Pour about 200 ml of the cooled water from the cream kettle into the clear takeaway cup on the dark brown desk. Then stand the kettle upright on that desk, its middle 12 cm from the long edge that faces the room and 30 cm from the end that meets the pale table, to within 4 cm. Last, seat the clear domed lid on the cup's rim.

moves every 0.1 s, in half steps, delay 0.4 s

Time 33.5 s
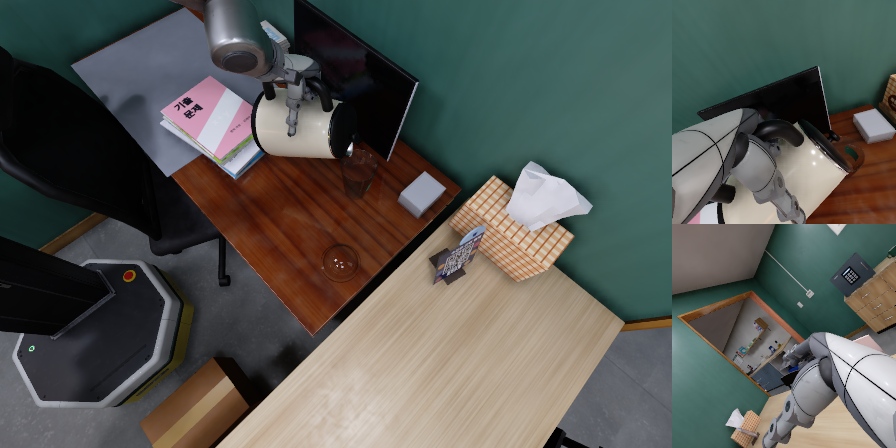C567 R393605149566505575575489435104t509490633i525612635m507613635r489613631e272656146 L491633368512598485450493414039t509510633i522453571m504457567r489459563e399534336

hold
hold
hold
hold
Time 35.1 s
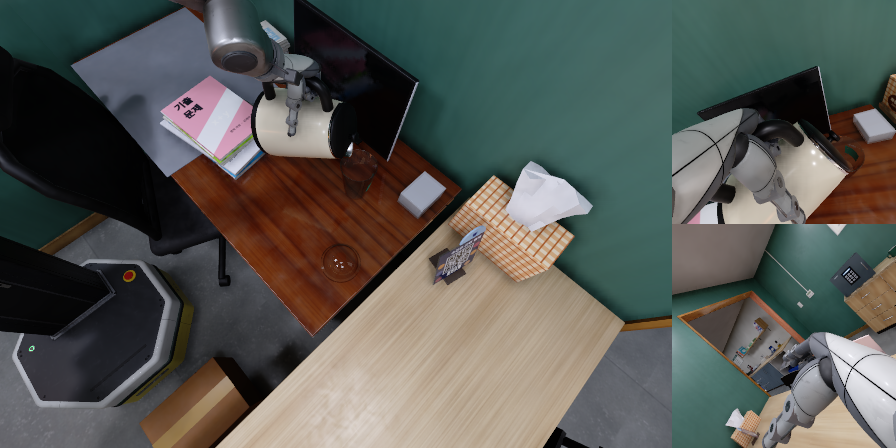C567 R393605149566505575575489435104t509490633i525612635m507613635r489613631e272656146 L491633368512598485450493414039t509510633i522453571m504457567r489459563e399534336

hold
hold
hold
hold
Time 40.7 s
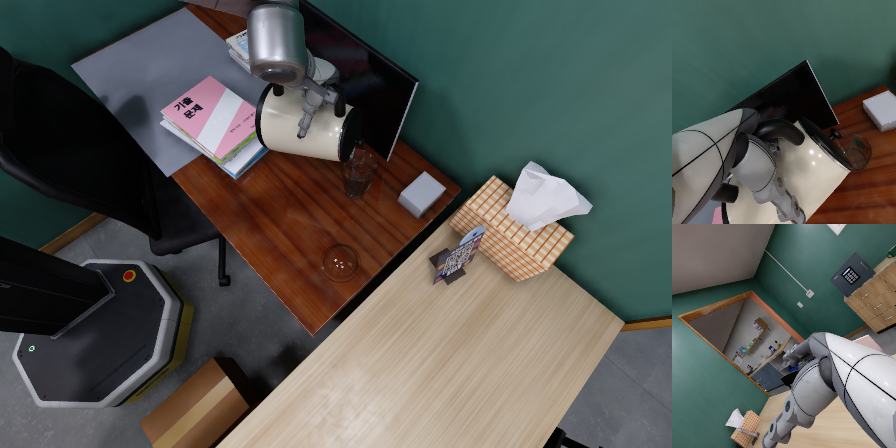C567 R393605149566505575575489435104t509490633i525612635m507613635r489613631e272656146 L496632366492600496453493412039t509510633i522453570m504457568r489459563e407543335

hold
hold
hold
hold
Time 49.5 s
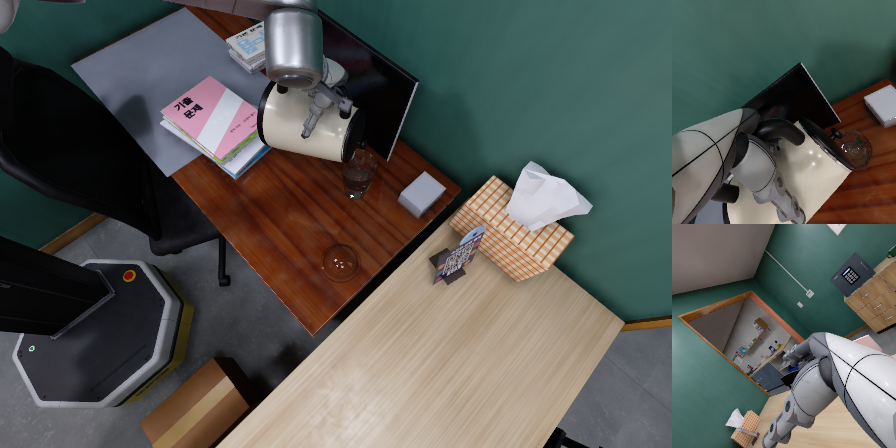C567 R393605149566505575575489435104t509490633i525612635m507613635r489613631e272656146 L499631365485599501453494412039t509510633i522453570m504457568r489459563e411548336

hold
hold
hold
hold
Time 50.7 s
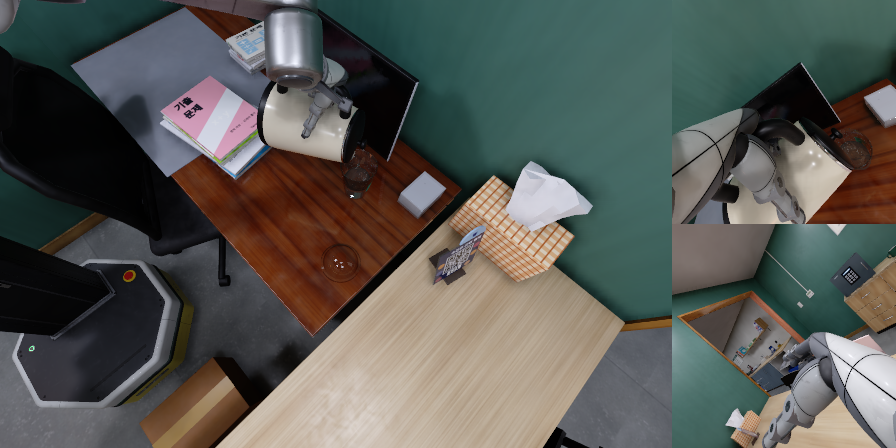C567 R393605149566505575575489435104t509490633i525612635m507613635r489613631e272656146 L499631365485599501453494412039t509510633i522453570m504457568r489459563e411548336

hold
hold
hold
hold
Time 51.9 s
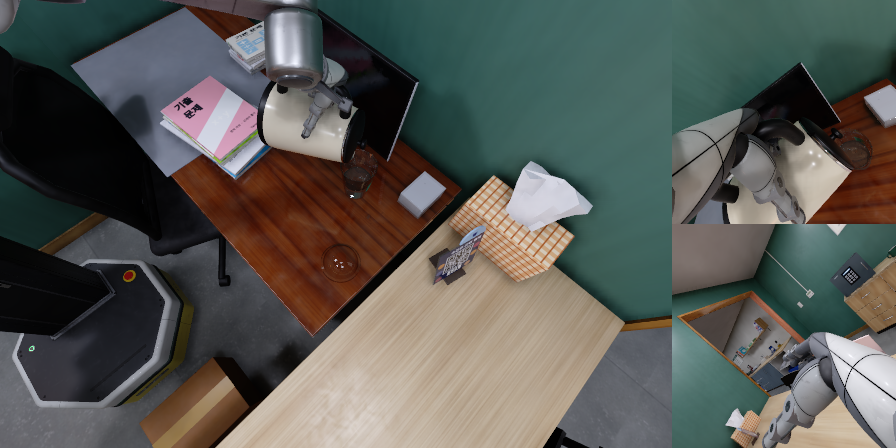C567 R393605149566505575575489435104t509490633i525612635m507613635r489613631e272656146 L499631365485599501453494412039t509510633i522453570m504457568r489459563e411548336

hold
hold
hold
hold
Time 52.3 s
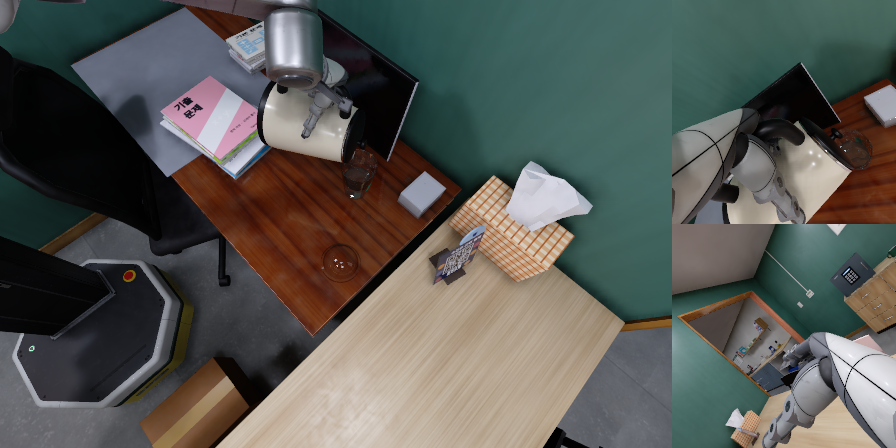C567 R393605149566505575575489435104t509490633i525612635m507613635r489613631e272656146 L499631365485599501453494412039t509510633i522453570m504457568r489459563e411548336

hold
hold
hold
hold
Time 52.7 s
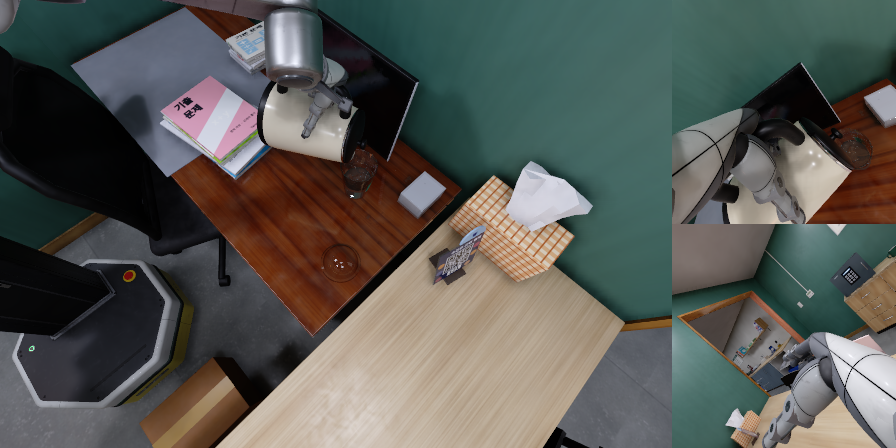C567 R393605149566505575575489435104t509490633i525612635m507613635r489613631e272656146 L499631365485599501453494412039t509510633i522453570m504457568r489459563e411548336

hold
hold
hold
hold
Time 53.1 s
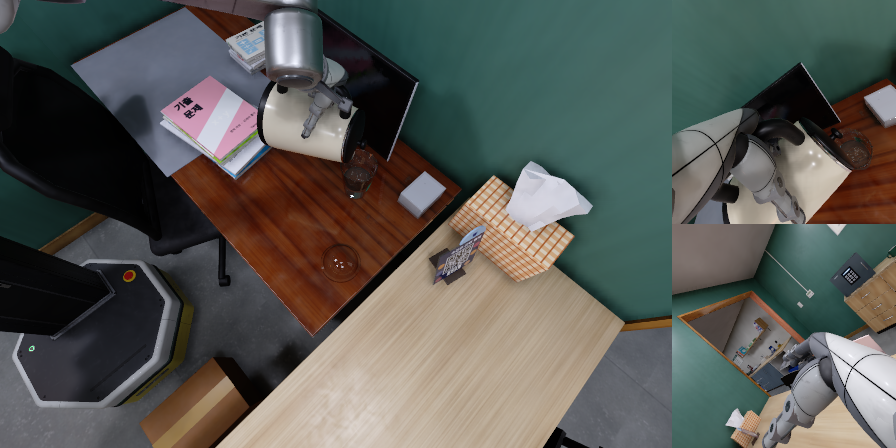C567 R393605149566505575575489435104t509490633i525612635m507613635r489613631e272656146 L499631365485599501453494412039t509510633i522453570m504457568r489459563e411548336

hold
hold
hold
hold
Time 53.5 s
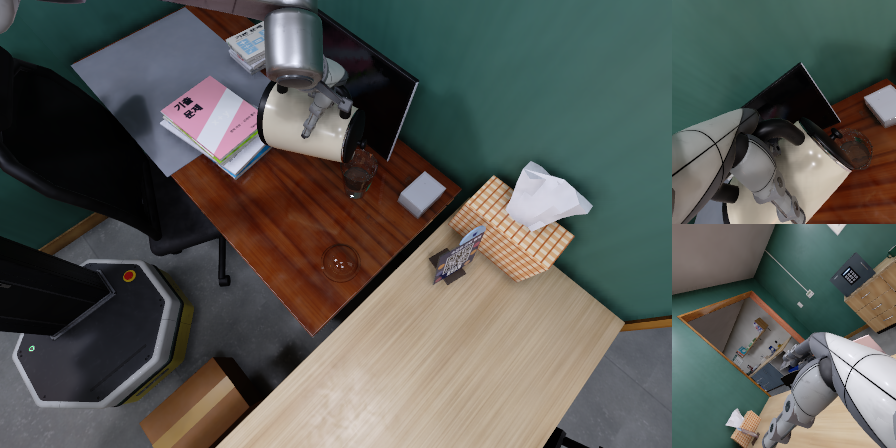C567 R393605149566505575575489435104t509490633i525612635m507613635r489613631e272656146 L499631365485599501453494412039t509510633i522453570m504457568r489459563e411548336

hold
hold
hold
hold
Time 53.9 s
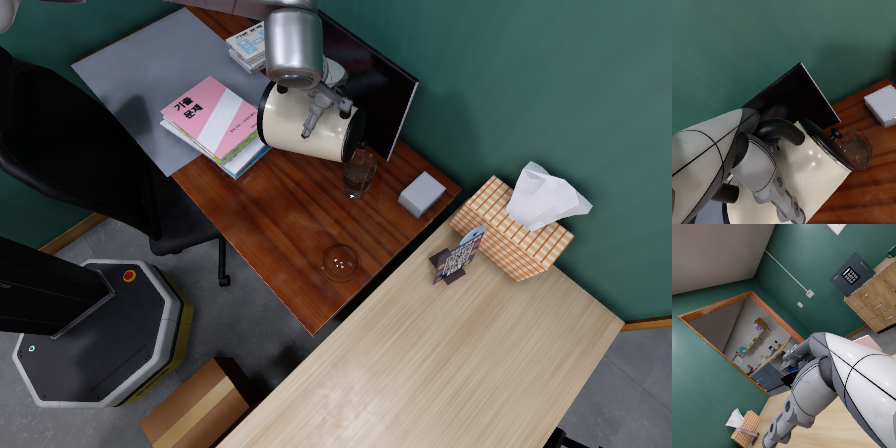C567 R393605149566505575575489435104t509490633i525612635m507613635r489613631e272656146 L499631365485599501453494412039t509510633i522453570m504457568r489459563e411548335

hold
hold
hold
hold
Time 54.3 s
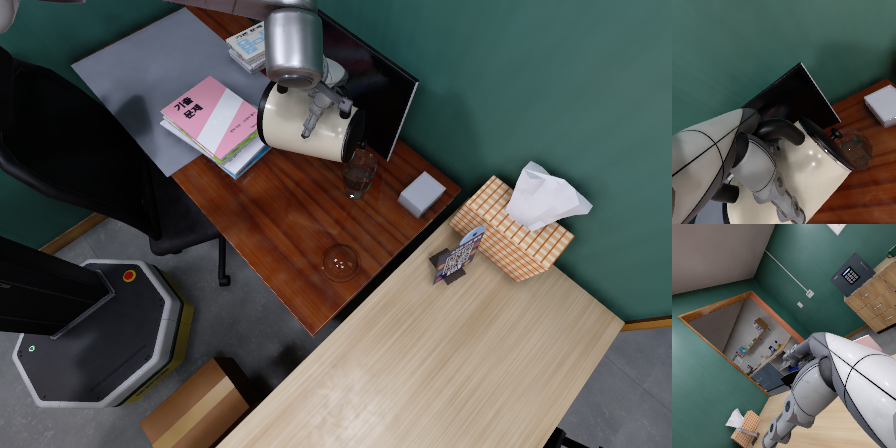C567 R393605149566505575575489435104t509490633i525612635m507613635r489613631e272656146 L499631365485599501453494412039t509510633i522453570m504457568r489459563e411548335

hold
hold
hold
hold
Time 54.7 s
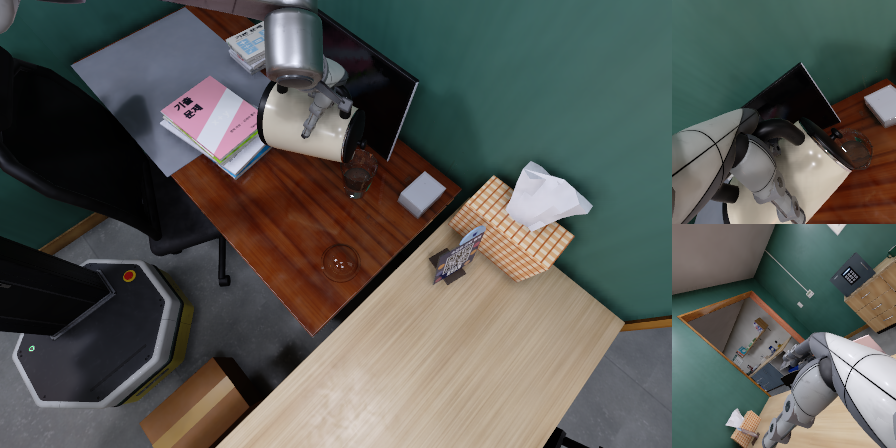C567 R393605149566505575575489435104t509490633i525612635m507613635r489613631e272656146 L499631365485599501453494412039t509510633i522453570m504457568r489459563e411548335

hold
hold
hold
hold
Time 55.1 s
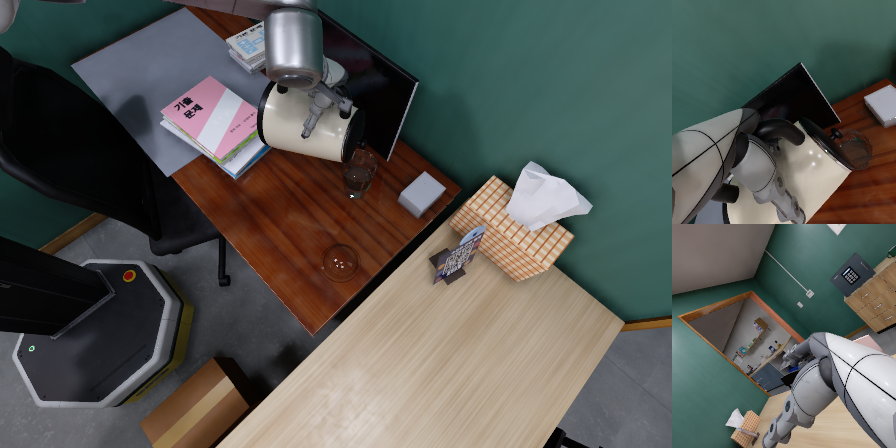C567 R393605149566505575575489435104t509490633i525612635m507613635r489613631e272656146 L499631365485599501453494412039t509510633i522453570m504457568r489459563e411548335

hold
hold
hold
hold
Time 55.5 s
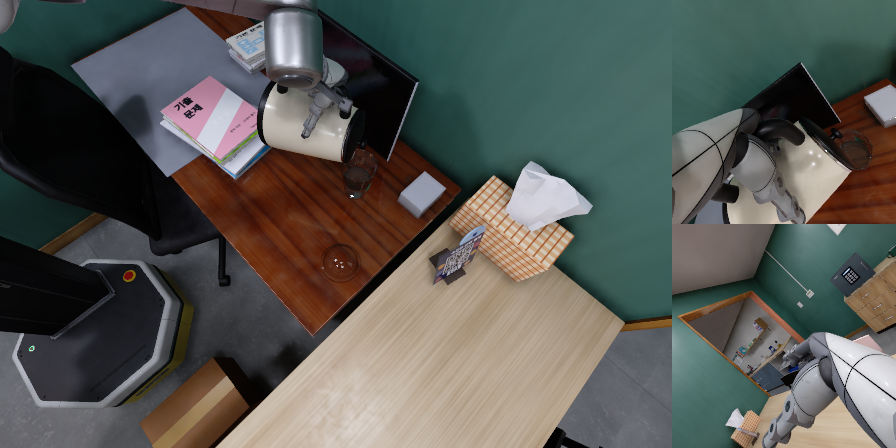C567 R393605149566505575575489435104t509490633i525612635m507613635r489613631e272656146 L499631365485599501453494412039t509510633i522453570m504457568r489459563e411548335

hold
hold
hold
hold
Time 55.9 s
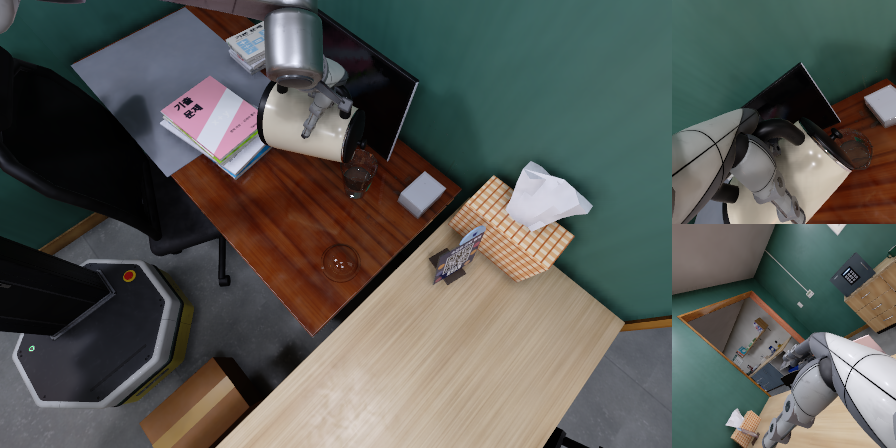C567 R393605149566505575575489435104t509490633i525612635m507613635r489613631e272656146 L499631365485599501453494412039t509510633i522453570m504457568r489459563e411548335

hold
hold
hold
hold
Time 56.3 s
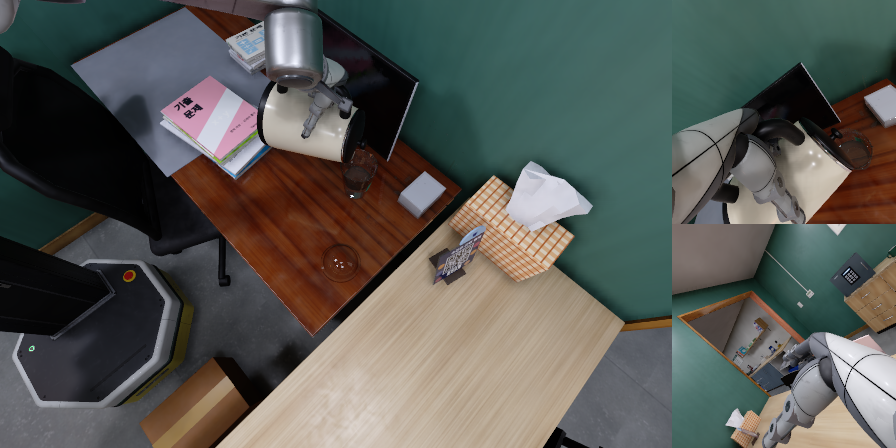C567 R393605149566505575575489435104t509490633i525612635m507613635r489613631e272656146 L499631365485599501453494412039t509510633i522453570m504457568r489459563e411548335

hold
hold
hold
hold
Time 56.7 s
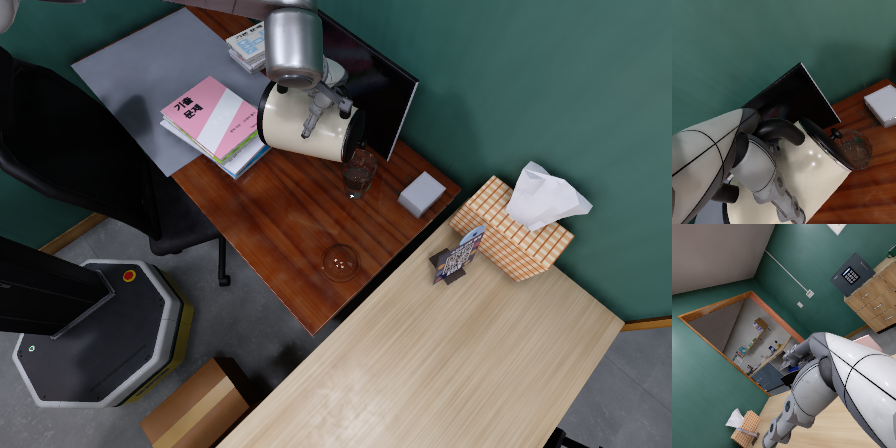C567 R393605149566505575575489435104t509490633i525612635m507613635r489613631e272656146 L499631365485599501453494412039t509510633i522453570m504457568r489459563e411548335

hold
hold
hold
hold
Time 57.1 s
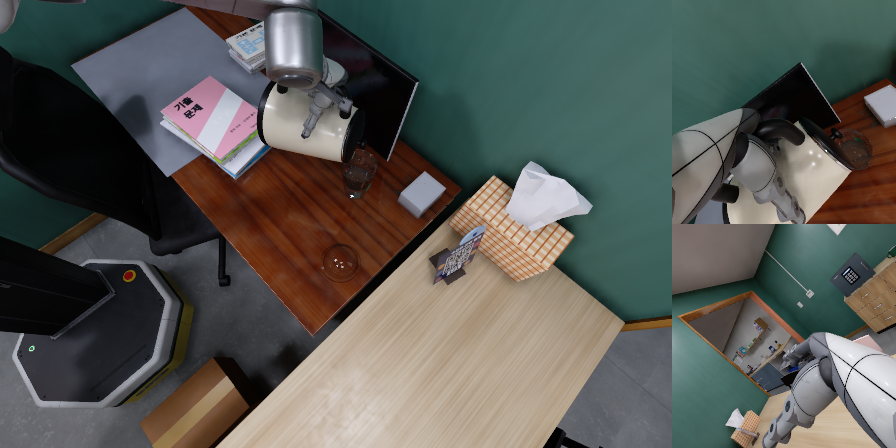C567 R393605149566505575575489435104t509490633i525612635m507613635r489613631e272656146 L499631365485599501453494412039t509510633i522453570m504457568r489459563e411548335

hold
L491490501502500501500
L487492501501500498500
L481494505498500493500
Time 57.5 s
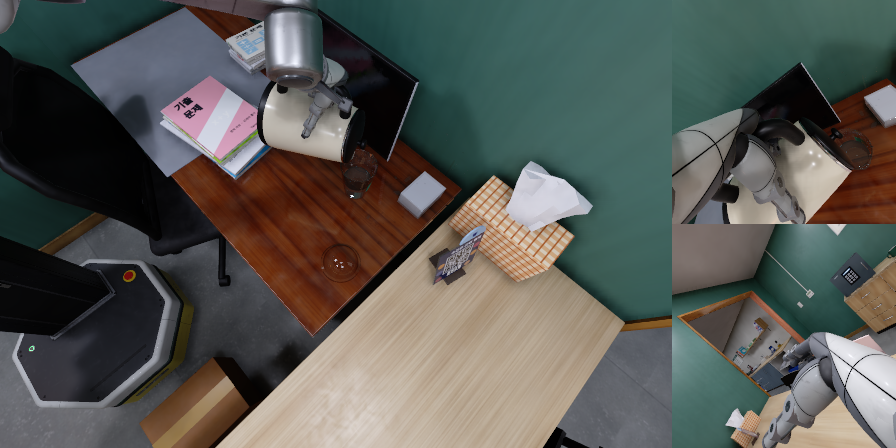C567 R393605149566505575575489435104t509490633i525612635m507613635r489613631e272656146 L499631365485599501453494412039t509510633i522453570m504457568r489459563e411548335

L477496508494500487500
L472498511491498484500
L470500512492498482500
L470498512491500479500
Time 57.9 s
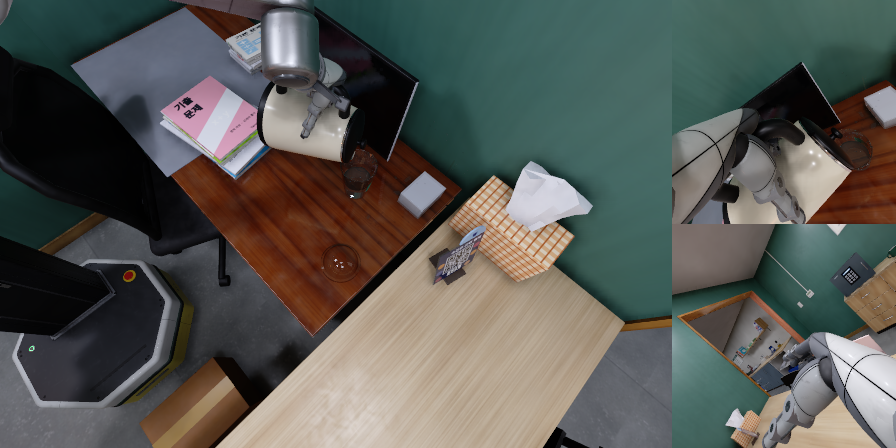C567 R393605149566505575575489435104t509490633i525612635m507613635r489613631e272656146 L498631365487599500453494412039t509510633i522453570m504457568r489459563e410547336

L470494510492500477500
L473486509491498475500
L473476509489498474500
L476464508488500471500
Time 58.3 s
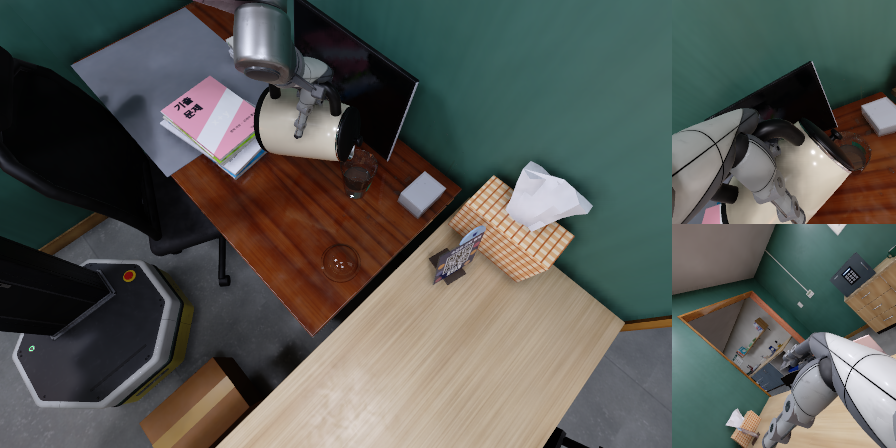C567 R393605149566505575575489435104t509490633i525612635m507613635r489613631e272656146 L494633367501600493453494412039t509510633i522453570m504457568r489459563e403541341

L480456507486500471500
L480452507485500468500
L477454508485500468500
L470462512485498468500
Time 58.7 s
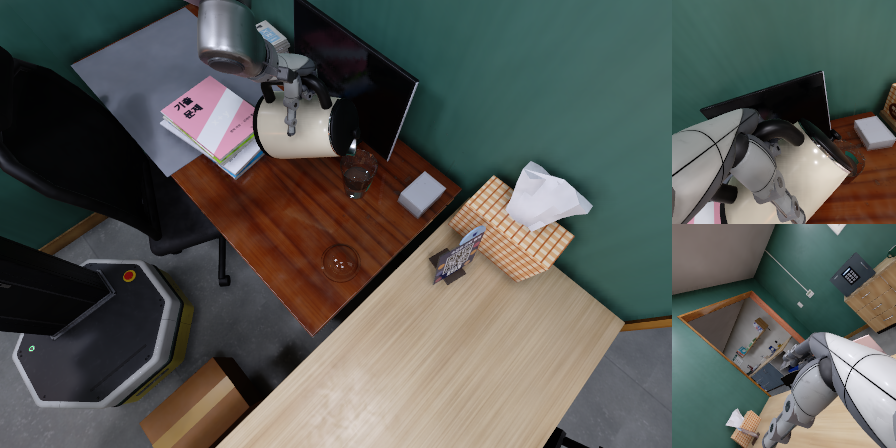C567 R393605149566505575575489435104t509490633i525612635m507613635r489613631e272656146 L490632369521597484452496412039t509510633i522453570m504457568r489459563e395535344

L464470514486498469500
L454482518487500467500
L444492523485500466500
L438500525485500466500i500502497m503499503r500500502e462512543
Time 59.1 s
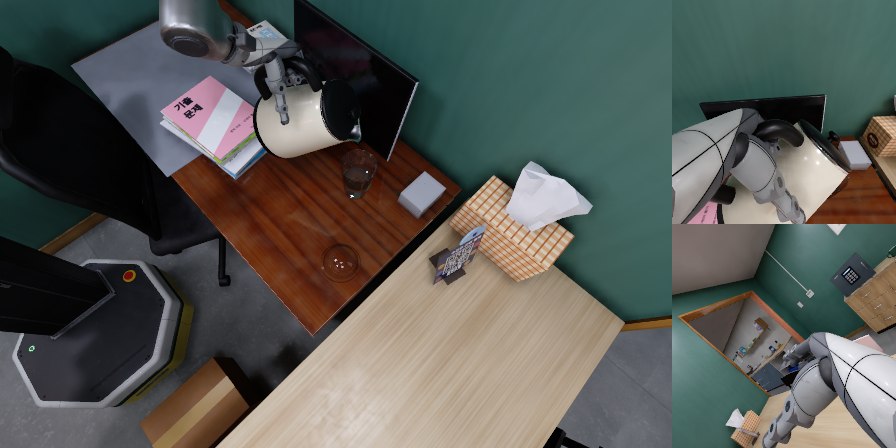C567 R393605149566505575575489435104t509490633i525612635m507613635r489613631e272656146 L488624370542586473451497413039t509510633i522453571m504457567r489459563e385529350

L439502523485500466500i500503495m504499505r500500503e471520540
L443510508485502466500i500503494m504498506r501499504e487524533
L450516491483504466500i501501492m503497503e506530528
L463524468483506466500i501498493m501498499r500499500
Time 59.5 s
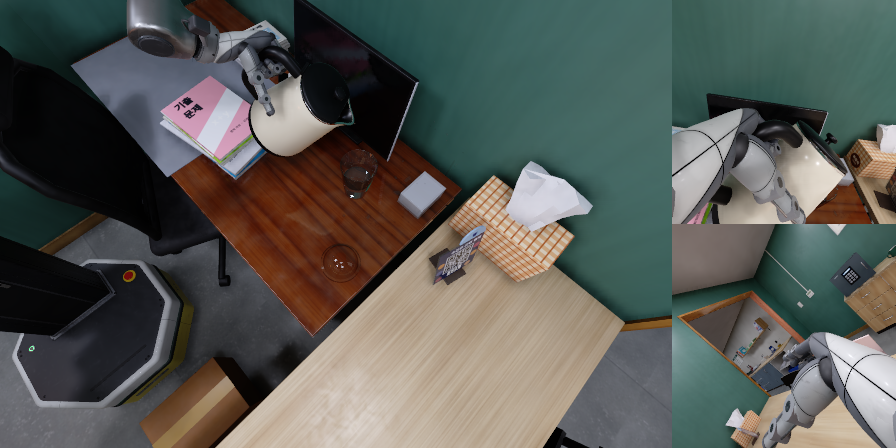C567 R393605149566505575575489435104t509490633i525612635m507613635r489613631e272656146 L479622374562570465451499413039t509510633i522453571m504457567r489459562e376527355

L470532450483508467500i501497496m498499495r500499497
L478538435483510467500
L481540428483510466500
L476542424483510466500i500495503m498501497r499501499
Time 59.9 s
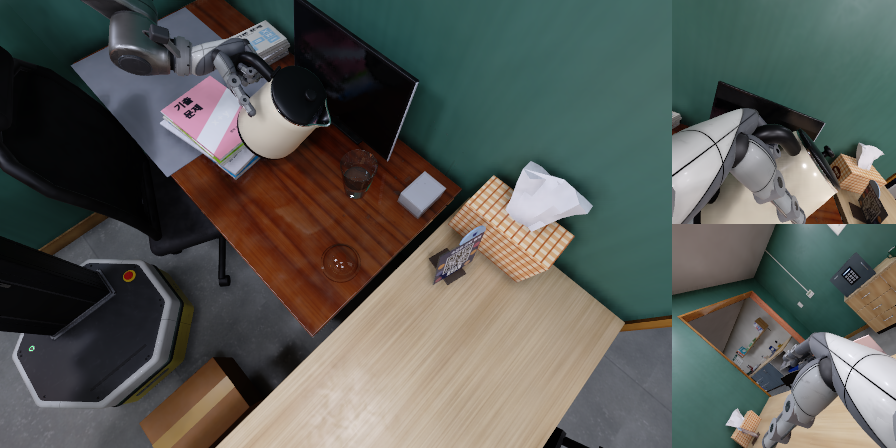C567 R393605149566505575575489435104t509490633i525612635m507613635r489613631e272656146 L470624374576549457450501413037t509510633i522458567m509455573r490459566e371531363

L470542424483510467500i499493503m498502496r498501498
L457540423483510467500i499493503m497502496
L447538427484508470500i499493501m499500497r499499498
L442540434487508473500i500495498m501499499
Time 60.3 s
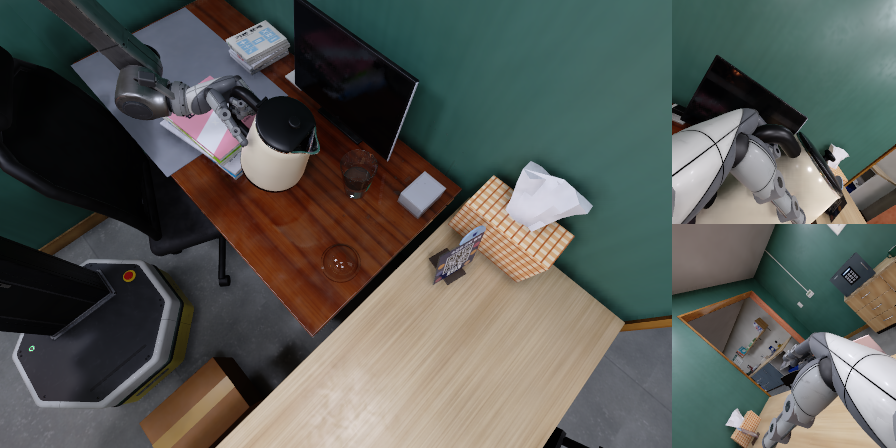C567 R393605149566505575575489435104t509490633i525612635m507613635r489613631e272656146 L466633360581525447445503417037t509510633i523458567m506456570r490459564e380542368

L444540441487508478500i500498495m503497502r501498500
L454536452491506484500
L467530463494504487500
L481522477i500501497m499500501r500500501
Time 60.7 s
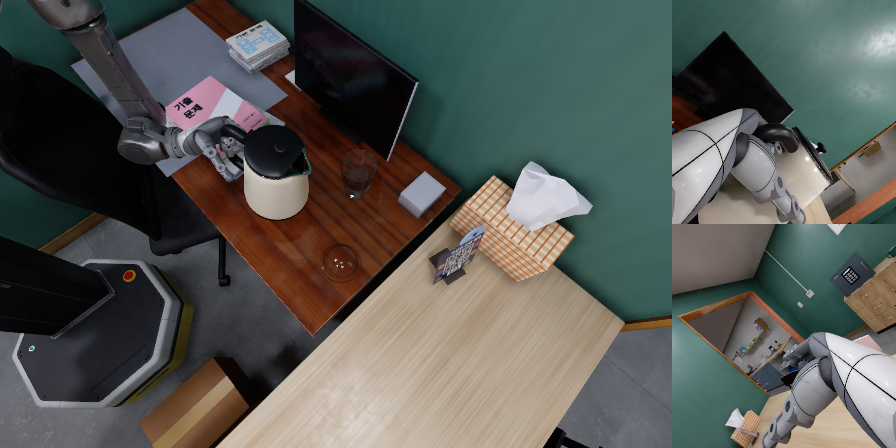C567 R393605149566505575575489435104t509490633i525612635m507613635r489613631e272656146 L457641345581503441441505419038t509510633i522453573m504458567r488459562e395561371

L489514489i500501495r500501502
L493504495i500500492m498499500r501501502
L496496499498500495500i500499491
Lm499497499r501499500
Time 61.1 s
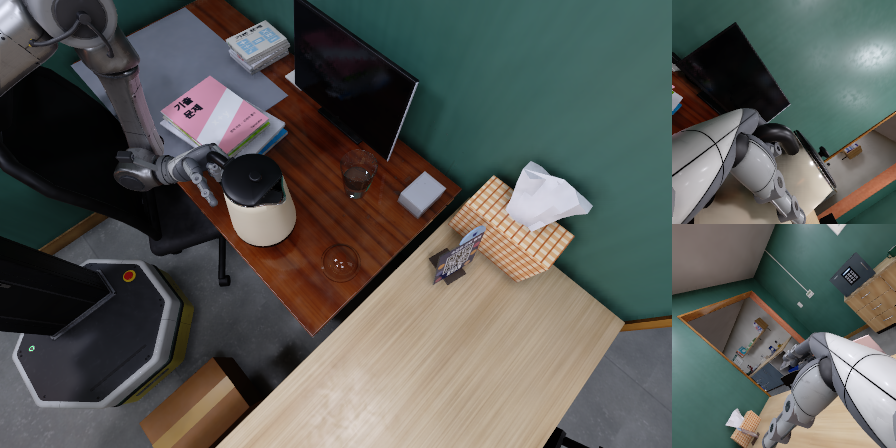C567 R393605149566505575575489435104t509490633i525612635m507613635r489613631e272656146 L449649336579493439439506421039t509510633i522454571m507457569r489459562e404577369

L498492499498500495500i500497496m501497499r500498499
Li500495499m502496498r499497498
L496494499497500497500i500495503m502499499r499499498
Li501493502r498499498
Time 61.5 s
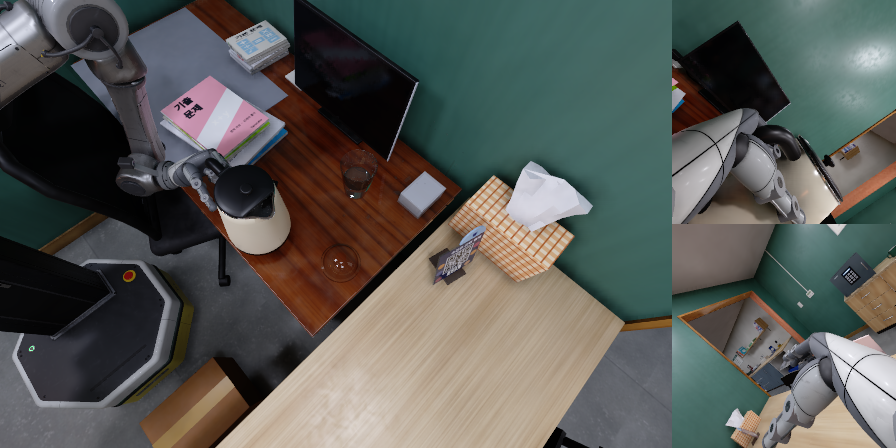C567 R393605149566505575575489435104t509490633i525612635m507613635r489613631e272656146 L449651335578491439439507421036t509510633i522458567m505457570r490460565e406582368

Li501493502m501500497r498499497
hold
Li499495498m500499496r500499498
L500494500i498498495m499498498r502499499
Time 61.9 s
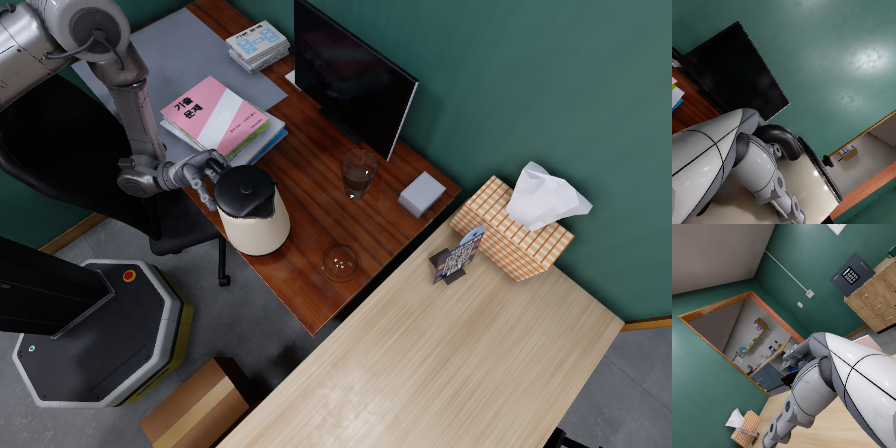C567 R393605149566505575575489435104t509490633i525612635m507613635r489613631e272656146 L449651335578490439439507421038t509510633i522456570m506457570r489459564e407583368

hold
Li500501496m499499502r501500501
Li501500494m499499503r500500502
Li501499492m499497504r500499503
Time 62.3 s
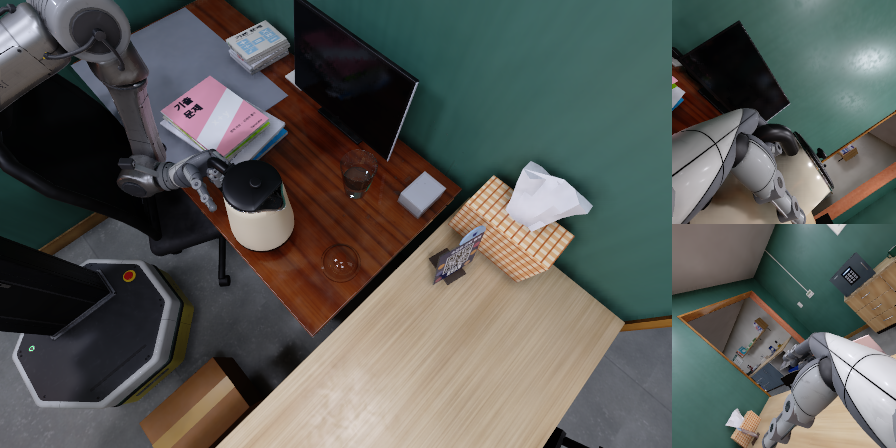C567 R393605149566505575575489435104t509490633i525612635m507613635r489613631e272656146 L449651335578490439439506421039t509510633i523454573m507457568r488459562e407583368

Li500499492m500496503r499498503
Lm501496500r499498501
Li499497496m501498497r499498499
L497492501499500497500i499495499m501499494r500498496
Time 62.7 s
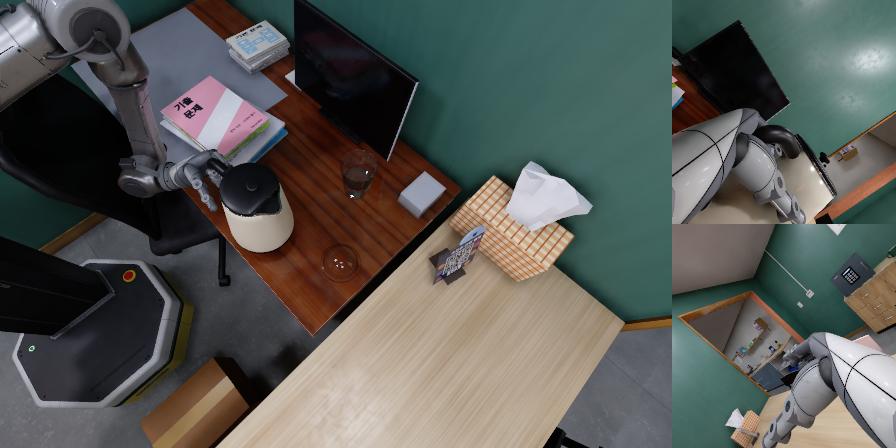C567 R393605149566505575575489435104t509490633i525612635m507613635r489613631e272656146 L449651335578490439439507421037t509510633i523457570m505457570r490460564e407583368

hold
Li500495501m500502496r501501497
L496494499i501493502m499503495r501501496
Li501493502
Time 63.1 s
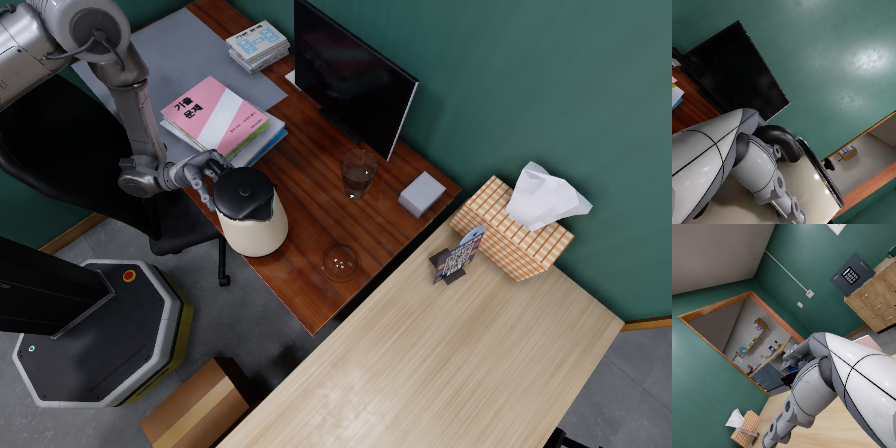C567 R393605149566505575575489435104t509490633i525612635m507613635r489613631e272656146 L449651335578490439439507421038t509511633i522458567m506455572r489459566e407583368

Li501493502m499500496r500500496
Li500495499m499498498r500498498
Li499497496m500496501r499497500
hold
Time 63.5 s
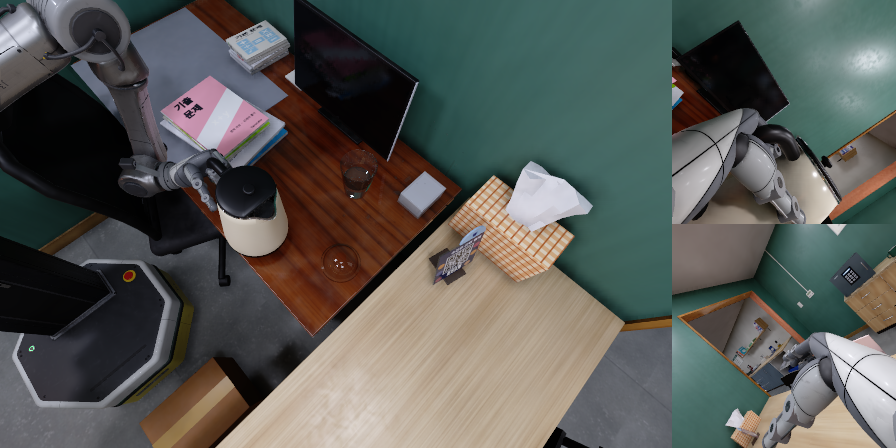C567 R393605149566505575575489435104t509490633i525612635m507613635r489613631e272656146 L449651335578490439439507421037t509510633i523455570m506458568r490460563e407583368

Li499501495m501498502r499499502
Li499501492m501498503r500499503
Li499499492m502497504r500498504
Li498499491m501496502r500497503
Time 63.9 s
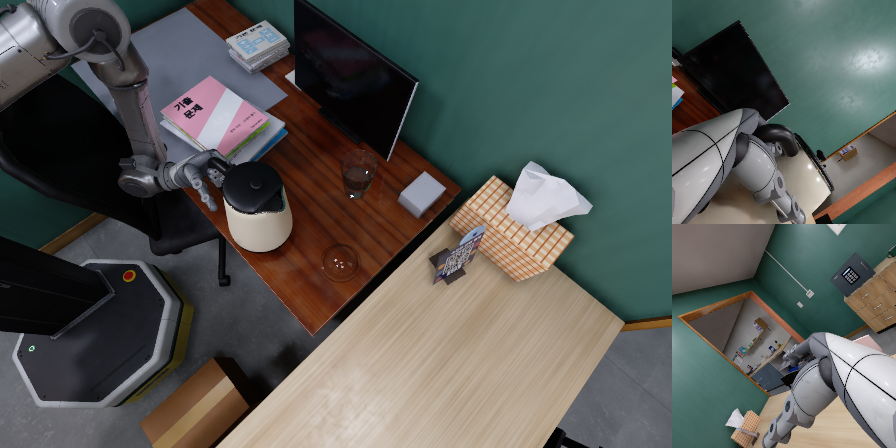C567 R393605149566505575575489435104t509490633i525612635m507613635r489613631e272656146 L449651335578490439439507421038t509510633i523454573m505458567r490460562e407583368

Lm501496500r500497500
Li499497496m499497496r500498497
Li500495499m499498494r500499494
hold
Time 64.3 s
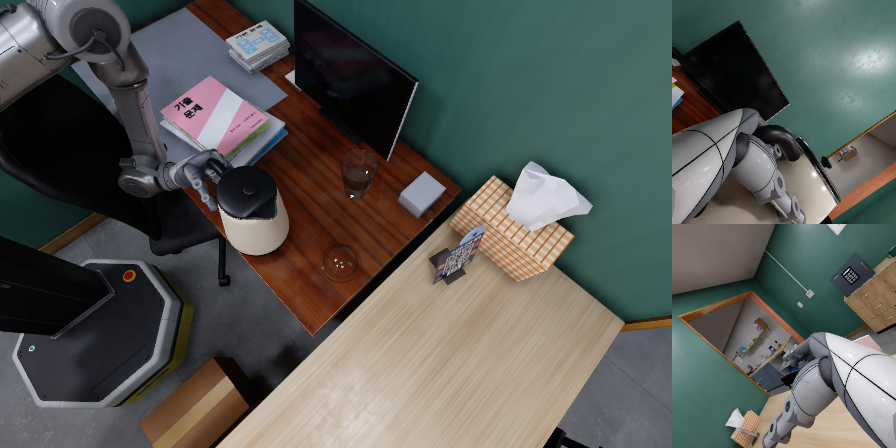C567 R393605149566505575575489435104t509490633i525612635m507613635r489613631e272656146 L449651335578490439439507421037t509510633i522457569m507456572r489459566e407583368

Li502495501m499502496r500501497
Li502493502r500501497
Li502493503m499502495r500501497
Li500493502m500501495
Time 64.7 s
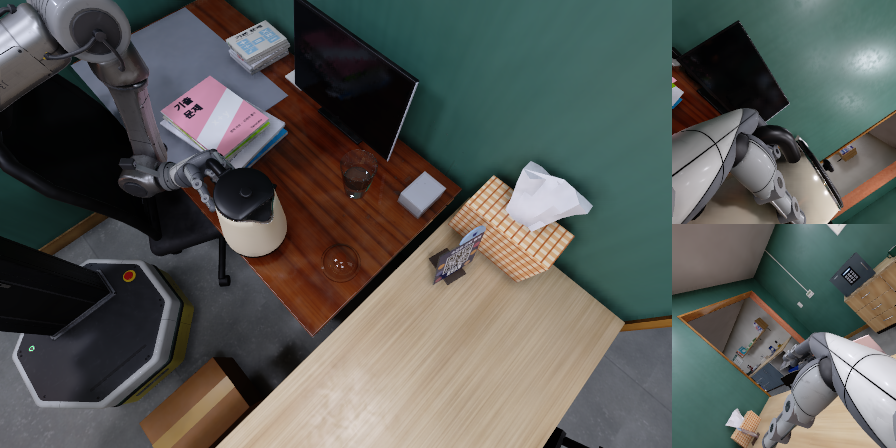C567 R393605149566505575575489435104t509490633i525612635m507613635r489613631e272656146 L449651335578490439439507421038t509511633i521458568m506455571r489459565e407583368

Li499495499m500499497r499498498
Li497497495m501497499r499497499
hold
Li500501495m500498503r500499501
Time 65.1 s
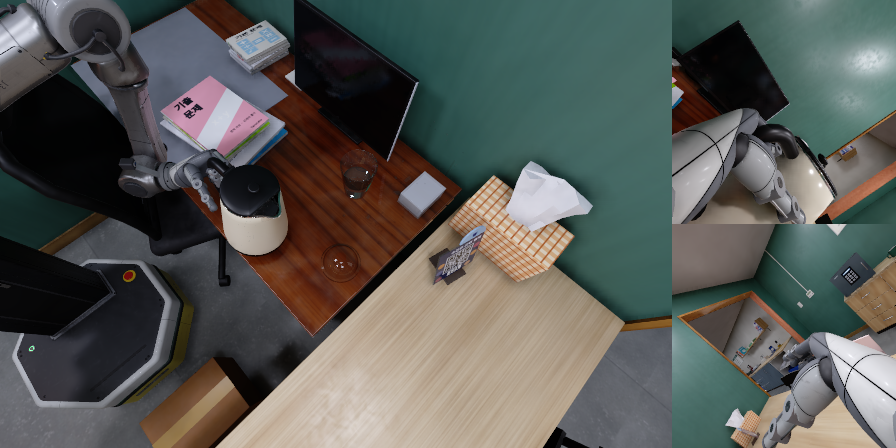C567 R393605149566505575575489435104t509490633i525612635m507613635r489613631e272656146 L449651335578490439439507421038t509510633i524454572m505458568r489461563e407583368

Li501500493m500496505r501498502
Li501500491m500495505r501497502
Lm500494504r501496501
Li499498493m500495500r500497499
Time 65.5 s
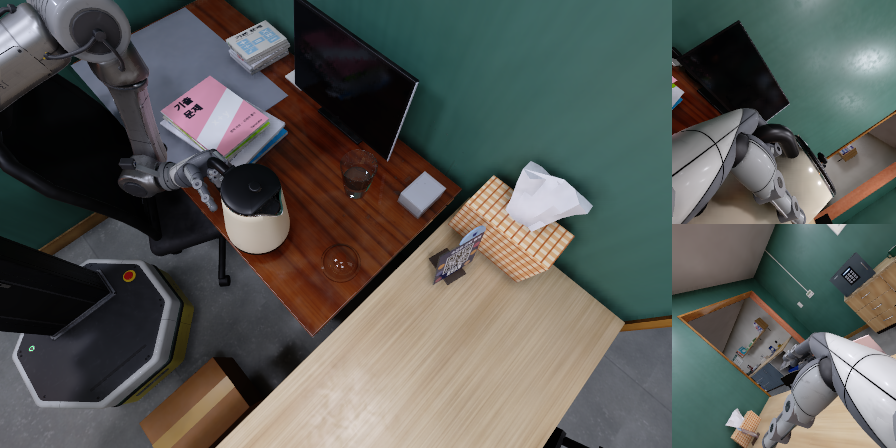C567 R393605149566505575575489435104t509490633i525612635m507613635r489613631e272656146 L449651335578490439439507421038t509510633i522455572m506458566r489460562e407583368

Li499497496m501498496r500497497
Li499496498m501501492r499498495
Li500496500m500504495r499501498
Li501494501m499505494r499501497
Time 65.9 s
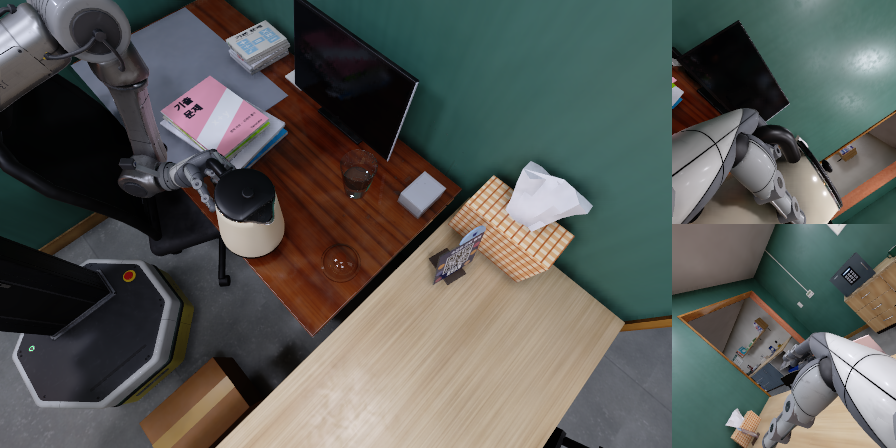C567 R393605149566505575575489435104t509490633i525612635m507613635r489613631e272656146 L449651335578490439439507421039t509511633i523458568m506454574r490459566e407583368

Li501493501m499504493r499501497
Li500494501m499502493r499500496
Li500495499m500498496r500499497
Li499496497m500495501r500497498
